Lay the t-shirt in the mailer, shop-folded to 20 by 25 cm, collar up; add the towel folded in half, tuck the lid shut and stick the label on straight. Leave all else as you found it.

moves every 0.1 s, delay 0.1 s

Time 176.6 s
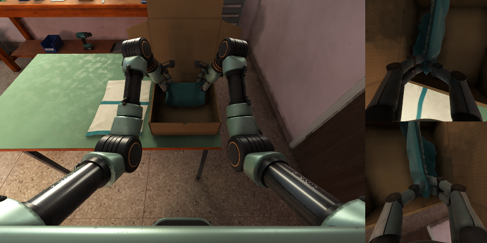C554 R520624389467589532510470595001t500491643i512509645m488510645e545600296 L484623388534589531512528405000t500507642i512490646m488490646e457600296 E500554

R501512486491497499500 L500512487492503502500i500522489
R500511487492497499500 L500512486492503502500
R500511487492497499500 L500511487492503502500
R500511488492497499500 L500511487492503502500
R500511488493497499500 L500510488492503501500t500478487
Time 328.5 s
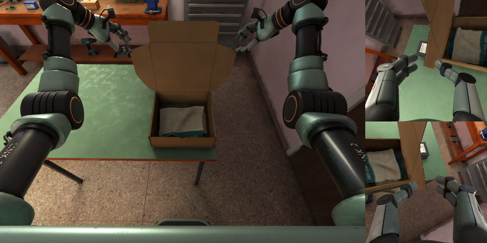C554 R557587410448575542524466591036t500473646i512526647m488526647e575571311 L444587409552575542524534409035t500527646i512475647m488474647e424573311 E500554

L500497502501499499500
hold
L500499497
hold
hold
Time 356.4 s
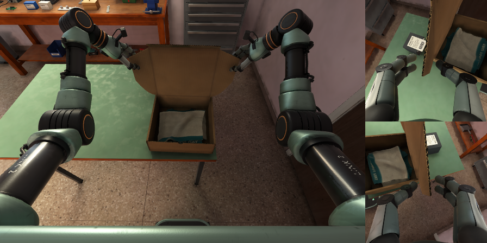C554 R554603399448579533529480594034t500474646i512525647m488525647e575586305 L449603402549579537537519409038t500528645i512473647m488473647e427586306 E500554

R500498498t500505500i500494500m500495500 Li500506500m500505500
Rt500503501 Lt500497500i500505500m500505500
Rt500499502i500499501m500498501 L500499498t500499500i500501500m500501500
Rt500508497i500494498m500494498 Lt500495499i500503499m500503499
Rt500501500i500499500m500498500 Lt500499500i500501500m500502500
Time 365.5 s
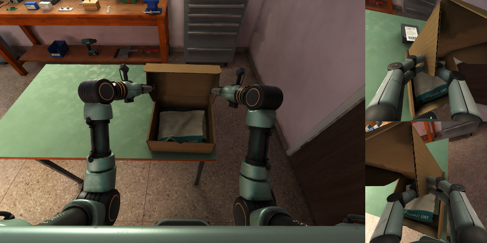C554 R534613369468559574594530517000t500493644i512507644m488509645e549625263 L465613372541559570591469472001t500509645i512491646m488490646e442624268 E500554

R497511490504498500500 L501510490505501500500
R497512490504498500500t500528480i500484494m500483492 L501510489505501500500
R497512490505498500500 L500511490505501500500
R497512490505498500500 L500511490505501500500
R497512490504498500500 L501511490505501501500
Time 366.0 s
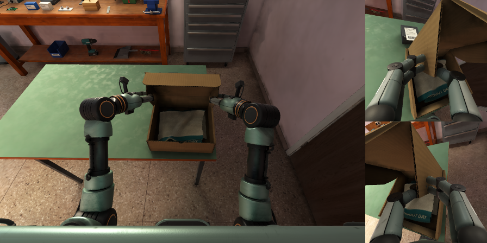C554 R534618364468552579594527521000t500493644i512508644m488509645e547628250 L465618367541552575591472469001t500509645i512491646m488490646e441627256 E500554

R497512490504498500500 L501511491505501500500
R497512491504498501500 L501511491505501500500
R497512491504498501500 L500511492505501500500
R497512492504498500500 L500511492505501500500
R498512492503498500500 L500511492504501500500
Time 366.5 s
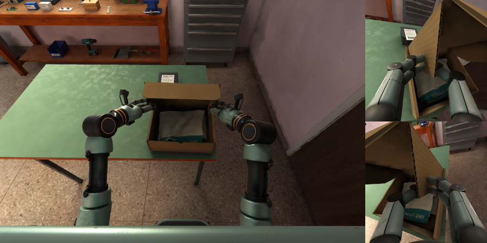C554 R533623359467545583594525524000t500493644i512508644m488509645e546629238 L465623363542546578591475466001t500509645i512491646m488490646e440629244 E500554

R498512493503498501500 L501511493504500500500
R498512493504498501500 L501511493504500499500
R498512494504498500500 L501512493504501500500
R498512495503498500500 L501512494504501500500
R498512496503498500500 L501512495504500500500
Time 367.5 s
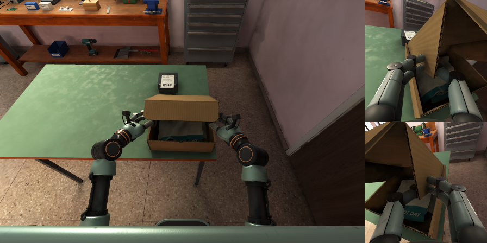C554 R533635354466532589594519529000t500493643i512508644m488509646e549628224 L465636356542532585591480463001t500509645i512491646m488490646e440629229 E500554

R500512499503497500500 L502512497504500500500
R500512499503497500500 L502512498503500500500
R500512500503498500500 L501512498503500501500
R500513501503498500500 L501512499504500501500
R500512501502497500500t500528479i500484494m500482491 L501512499504500500500
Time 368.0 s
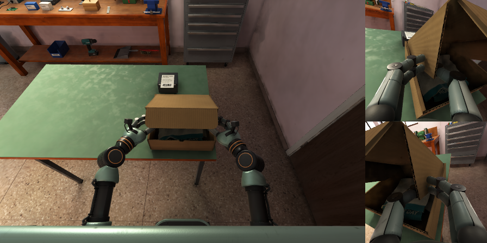C554 R534642353464525590593516532000t500493643i512508645m488510646e552628222 L465642355541526588591483462001t500509645i512491646m488490646e441629225 E500554

R500511501502497500500 L502511499503500500500
R500511501503498500500 L502511500503500501500i500505499m500502500
R500511502502498500500 L501511500503500501500
R500507501501498500500 L501507500502500500500
hold
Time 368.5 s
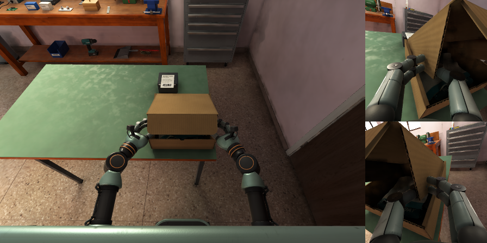C554 R534647354463520591593514535000t500493643i512508645m488510646e555628222 L465647355540520589591486462001t500509645i512491646m488490646e442628224 E500554

R499501500
hold
hold
R500501500t500522486i500488496m500486494 L499501501t500495498i500504499
R502500500t500508496i500496499m500495498 L498501501t500498500i500501500m500501500
R503500500t500499500i500501500m500501500 L497500500t500501500i500499500m500499500
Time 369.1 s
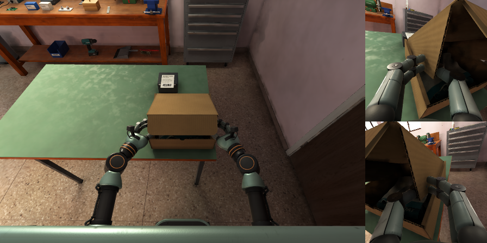C554 R535648354462519591593514535000t500493643i512508645m488510646e556628222 L465648355540520589591485462001t500509645i512491646m488490646e442628224 E500554

R503500500 L497499500
R503500499t500499499i500502500m500501499 L497499500t500502499i500498500m500498500
Rt500499499i500503500m500502499 L498499500t500503500i500497500m500497500
R502499496t500498499i500504500m500504500 L499499497t500506500i500493500m500494500
R502499492t500498499 L500499493t500507500m500495500
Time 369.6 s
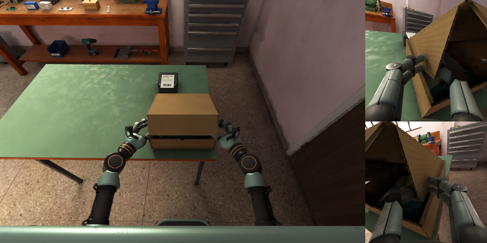C554 R536648354462520590592514536006t500488644i512510645m488512645e558628222 L464648355540520589591486462007t500513645i512489646m488487647e440628223 E500554

R501499487 L499499487t500505500
R501498483 L499499483
R503498480 L498498480
R504499478 L496499478
R505500479t500502499 L495499479
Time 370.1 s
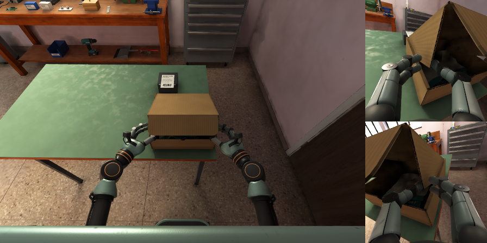C554 R537648347461520590592514536011t500486644i512513645m488515646e559627216 L463648348540520589591486462018t500518645i512483646m488483647e439627217 E500554

R506499482t500499500i500502500m500502500 L494499482
R510498487t500496501i500503501 L490499487
R515498492t500493502i500506502m500505501 L485498492
R520497494t500493502i500506502 L480497494
R523497495t500493501i500507501m500506501 L477496495
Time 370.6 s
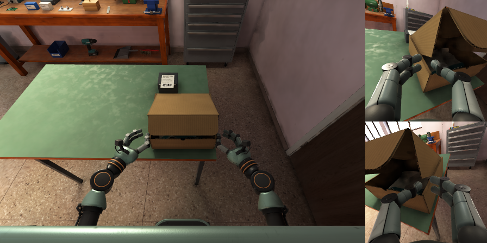C554 R543647339461520590592514536018t500482644i512517646m488518646e567624208 L457647339541520589591486462018t500518645i512483646m488483647e431624209 E500554

R523496496 L478496495
R520494497t500496500i500504500m500504500 L480494496
R515491499t500496500i500504500m500504500 L485490498t500497499i500503499m500503499
R511487501t500496500i500504500m500504500 L489487500t500498500i500502500m500502500
R509481504t500495500i500505500m500505500 L490481501
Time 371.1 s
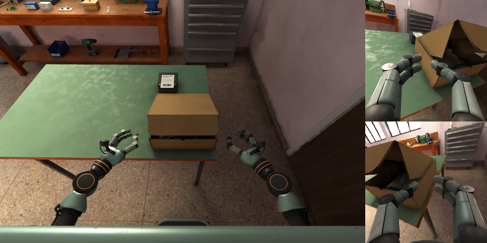C554 R553644338461520590592514537032t500475645i512524647m488524647e584620207 L446644338541520589591486462016t500517645i512484646m488484646e414619208 E500554

R509475507i500504500m500504500 L491475501t500499501i500502501m500502501
R507469509t500495500i500505500m500505500 L493469501t500499500i500501500m500501500
R505466510 L495467502t500498500i500502500m500502500
R504465511t500495500i500505500m500505500 L496465503t500495500i500504500m500504500
R503464512 L497463503t500498499i500502499m500503499
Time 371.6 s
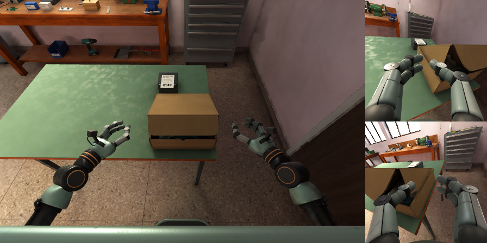C554 R557628342461520590592514537044t500469645i512530647m488530647e597615212 L442629339541520589591486462012t500515645i512486647m488486647e399613210 E500554

R502471510 L499471502t500498500i500503500m500503500
R501486505 L500486501t500498499m500502499
R500497500 Lt500495499i500504499m500504499
Lt500500501i500501500m500501500
Lt500498499i500502499m500503499
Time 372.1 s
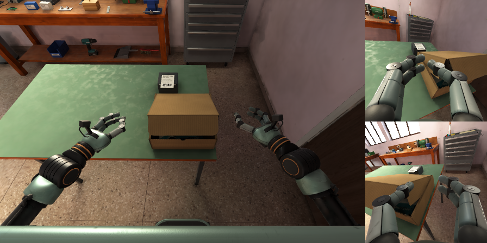C554 R558619346461520590592514536050t500466645i512533647m488533647e605613217 L442619340541520589591486462003t500510644i512491646m488491646e388606214 E500554

Lt500501500i500500501m500499500
Lt500500501i500499501m500499501
R500500500 L499501500t500501501
hold
hold
hold
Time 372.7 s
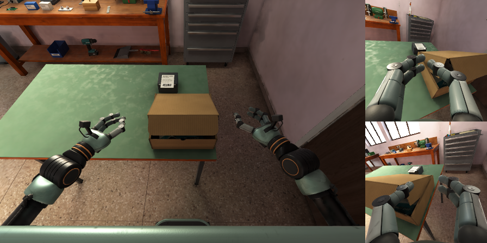C554 R558620346461520590592514536050t500466645i512533647m488533647e604613217 L442620340540520589591486462004t500511645i512490647m488490647e389606214 E500554

B500504495
B500514482
B501528464
B502541449
B502547442
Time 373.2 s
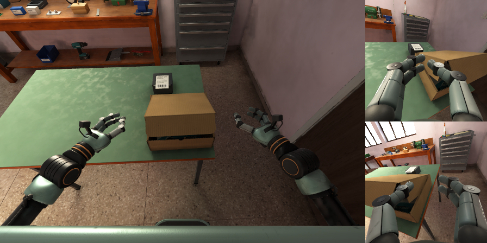C554 R557620346461520590592515536050t500466645i512533647m488533647e604613220 L441619340540520589591486462004t500511645i512490647m488490647e389606212 E500554

B502546443
B502541448
B501530462
B500514481
hold
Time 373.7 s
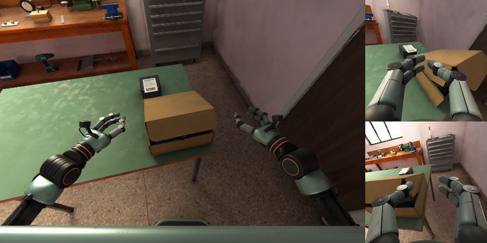C554 R559619346462520590592514536050t500466645i512533647m488533647e607613218 L442620340541520589591485462004t500511645i512490647m488490647e391606213 E500554

hold
hold
hold
hold
L498500499
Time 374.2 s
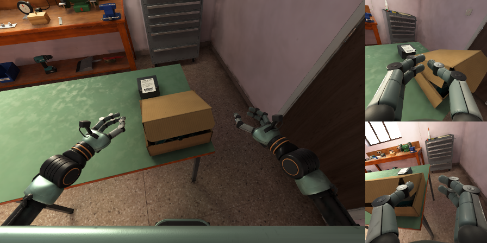C554 R558620346461520590592514536050t500466645i512533647m488533647e604613217 L442620340540520589591486462004t500511645i512490647m488490647e388606214 E500554

hold
hold
hold
R498496498500495496500 L502499515496501500500
R494492498499489491500 L505498530493501499500t500496500i500505500m500505500
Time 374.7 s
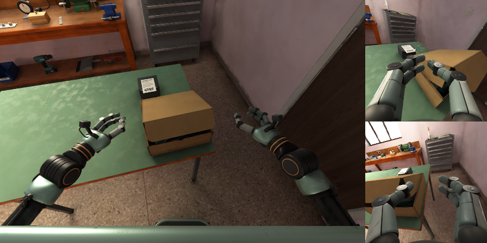C554 R558619346461520590592514537050t500466645i512533647m488533647e604613217 L442620341540521589591485462004t500511645i512490647m488490647e389606214 E500554

R494492499499487489500 L508497536492502498500t500495500m500506500
R495493499499487490500 L509498536491502499500i500506500
R494493497500487490500 L508497534492502499500t500499499i500502499m500502499
R492492496500488490500 L507497531492502499500t500495498i500505498m500504498
R491492496500488490500 L507497529492502500500t500494497i500506497m500506497
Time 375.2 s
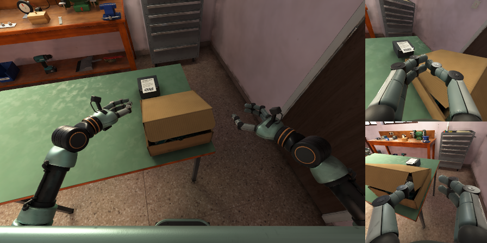C554 R554616344446531578582497558050t500466645i512533647m488533647e615605224 L446619360544533583589477462000t500507645i512495647m488495647e403621233 E500554

R491493497500488491500 L508497529492501500500t500495499i500504499m500504499
R492495498500489491500 L509498528493501499500t500498500i500502500m500502500
R492495497500489491500 L509498527493501500500
R491495497500488492500 L508498525493501501500i500502499
R490495497501489492500 L509498522494501500500i500502499
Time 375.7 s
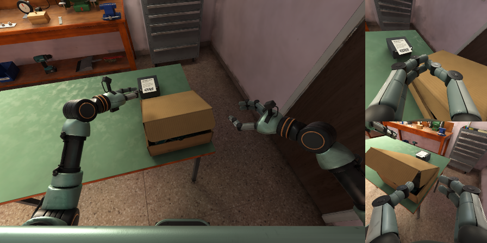C554 R549613343436541565566484574050t500466645i512533647m488533647e617604232 L451619375547544577588472463000t500506645i512496647m488496647e417624255 E500554

R490495497501490492500 L509499520495501501500t500498499
R489495496501489492500 L510499518495501501500
R490496496501489493500 L511499516495500502500
R490497497501490494500 L512501516495500502500
R490498497502491494500 L512504515495500502500
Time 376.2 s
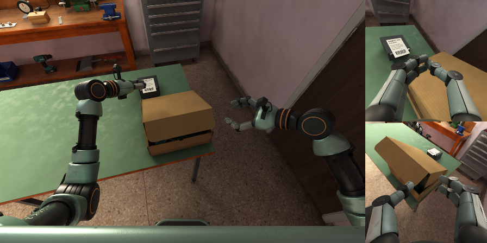C554 R544612341431549553547475585050t500466645i512533647m488533647e611610240 L457619386547553571588470464000t500506645i512496647m488496647e427621271 E500554

R489498497502491494500 L512506515496500502500
R488498496502490494500 L513508515496500502500
R488498496503490494500 L514510515495500502500
R487498497503491495500 L514512514495500503500
R487499497503491495500 L513514513496499503500
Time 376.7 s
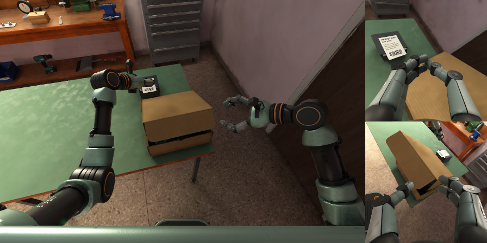C554 R537612340428555543528467590050t500466645i512533647m488533647e601617247 L464624395545561566589470467000t500506645i512496647m488496647e437616281 E500554

R486500497503490495500 L513515513496499503500
R484501498503490495500 L514515512496499502500
R483502499504490495500 L513515511497499502500
R481501499504490496500 L512516510497499502500
R481502500504490496500 L512516509497499502500
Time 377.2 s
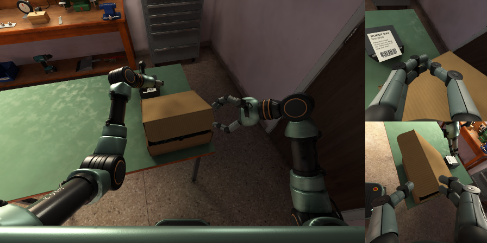C554 R529613339426559533507459591050t500466645i512533647m488533647e585623254 L472634402541567562591472470000t500506645i512496647m488496647e445611287 E500554

R482503500504490496500 L511515508497499502500
R481503500504491496500 L511515507497499502500
R482504501503492496500 L510514505498499502500
R482504501503492497500 L508513504498499502500
R483504501503493497500 L507511502
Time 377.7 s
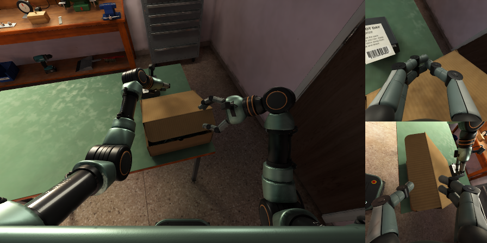C554 R519615339425562524489453588050t500466645i512533647m488533647e566625260 L478643406538572558593474473000t500506645i512496647m488496647e450606292 E500554

R484504502503494497500 L507510501499499501500
R486504502502495498500 L507510500499499501500
R488504501501497499500 L506509500499499501500
R490505501501498499500 L505508500
R491505501 L504507500
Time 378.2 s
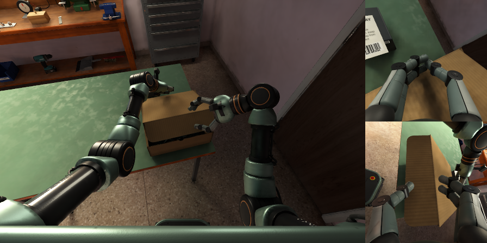C554 R512618341426564519480450584050t500466645i512533647m488533647e553625263 L481648407535574557593475475000t500506645i512496647m488496647e452604294 E500554

R492505502 L502506499
R493506502 L501505498
R494506502 L501505497499500500500
R495507503 L501506496
R496506503 L502507495
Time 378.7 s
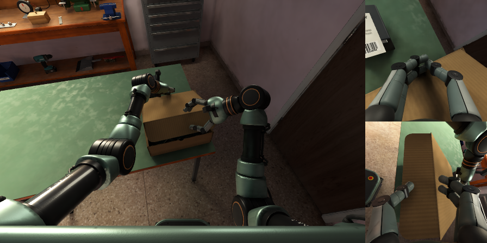C554 R507622343426564519478450584050t500466645i512533647m488533647e547624263 L482651408535574558594475475000t500506645i512496647m488497646e453603295 E500554

R498503501
hold
hold
Rt500500501
hold
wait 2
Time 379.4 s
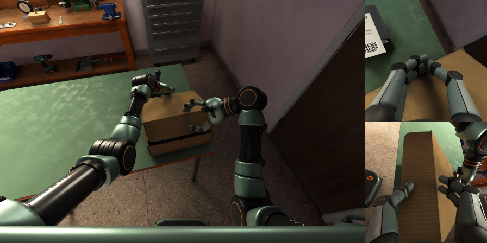C554 R507623343426564519478450584050t500466646i512533647m488533647e546624263 L482651408535574558594475475000t500506645i512496647m488497646e453603295 E500554

hold
hold
Rt500499500
hold
hold
hold
hold
hold
hold
hold
Rt500500499
hold
hold
hold
hold
Rt500500501
hold
hold
hold
hold
hold
hold
hold
hold
hold
Rt500500499
hold
hold
hold
Rt500500501
hold
hold
hold
hold
hold
hold
hold
hold
Rt500499499
hold
hold
hold
Rt500500501
hold
hold
Rt500501500
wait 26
Rt500500499
R500501500
R500503501501500500500
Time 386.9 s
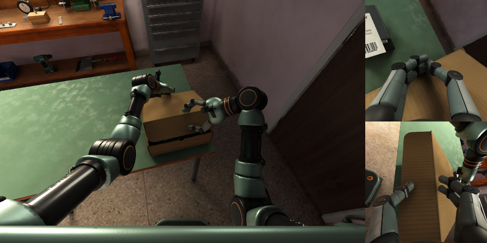C554 R507623343426564519478450584050t500466645i512533647m488533647e546624263 L482651408535574558594475475000t500506645i512496647m488497646e453603295 E500554

R500504501502500500500
R500504500503500501500t500500501
R500504500503500501500
R501504501503500501500
R500504501504500501500
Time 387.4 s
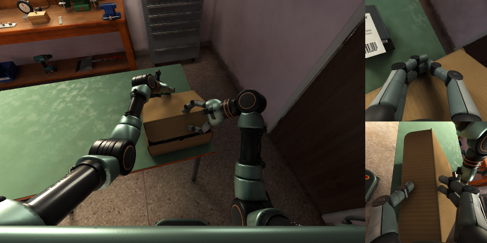C554 R506625344425563521479447582050t500466645i512533647m488533647e547625261 L482651408535574558594475475000t500506645i512496647m488497646e453603295 E500554

R500505501506501501500 L502507495498500501500
R500505501506501501500
R500506501506500502500
R500505502506500502500
R499506502506500502500 L501507495499501500500
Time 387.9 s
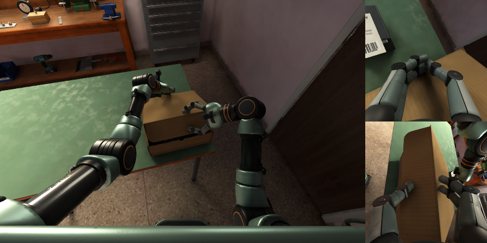C554 R506627345424559528481439577051t500465646i512533647m488533647e547626256 L482651408534574558594476475000t500506645i512496647m488497646e453603296 E500554

R499506502506500501500
R499506502505500501500m500499500
R499505502504500501500 L501507495498500501500
R499505502504500501500
R499505502504500501500
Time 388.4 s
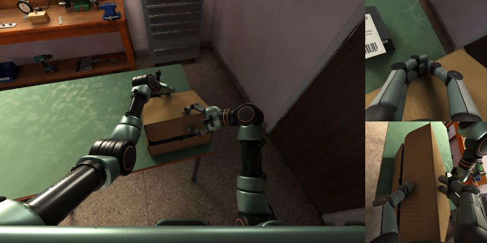C554 R506630346423554533482431571051t500465646i512533647m488533647e548627253 L482651408534574558594477475000t500506645i512496647m488497646e453603295 E500554

R499505502504500501500t500502500 L502508495498501500500
R499505502504500501500 L502508495498501501500
R499504503504500501500
R499505503504500501500
R499505503504501501500 L501508494498501501500
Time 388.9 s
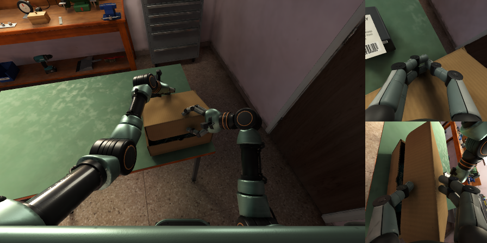C554 R506633347422551536483427566050t500466646i512533647m488533647e549628251 L482651409533574558594478474000t500506645i512496647m488497646e453603296 E500554

R499505503504501501500
R499504503504500501500t500501499 L501508494498501501500
R499504503504500501500
R499505503503500501500 L501508494498501501500
R499504502503500501500t500501500
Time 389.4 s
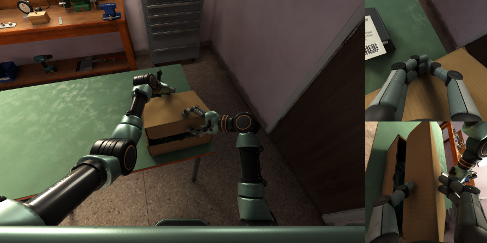C554 R505635348421547539484422561049t500466645i512533647m488533647e549628248 L482651408533575558594479474000t500506645i512496647m488497646e454603296 E500554

hold
R500500501
hold
Rt500500501
hold
hold
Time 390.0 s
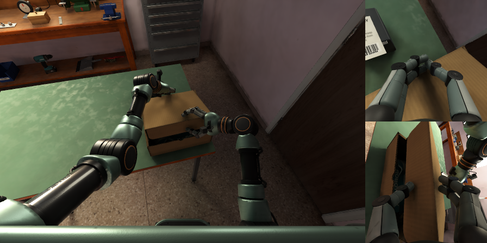C554 R505637349420545540485421559049t500467645i512533647m488533647e550628248 L483651408533575558594480473000t500506645i512496647m488496646e454603296 E500554

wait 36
Rt500501500
hold
hold
hold
hold
hold
hold
hold
hold
Rt500500499
hold
hold
Rt500501500
hold
hold
Rt500501501
hold
hold
hold
Rt500501500
hold
hold
hold
Rt500501500
hold
hold
hold
hold
hold
Rt500502500
hold
hold
hold
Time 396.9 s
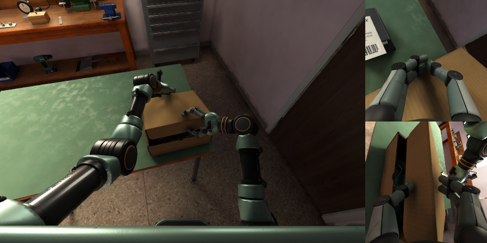C554 R505637349421545540485421559050t500466646i512533647m488533647e550628248 L483651408533575558594480473000t500506645i512496647m488496646e454603295 E500554

hold
Rt500501500
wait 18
R500501500 L501509495498500501500
R500504499502500500500
R500506498503500501500 L501508494498501502500
R500507498
R500507499502500500500 L501509494498501502500
R500506499502500500500t500499500
